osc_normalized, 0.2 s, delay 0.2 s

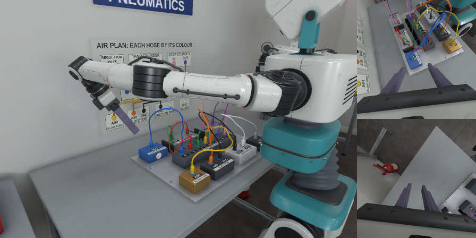R 401 -439 172, 0 0 -100, -46 89 0, 36. L 505 380 164, -15 -54 -83, -95 30 -2, 80. Base. Camera -166 798 462, 67 -66 -33, -70 -71 1

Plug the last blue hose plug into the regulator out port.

done
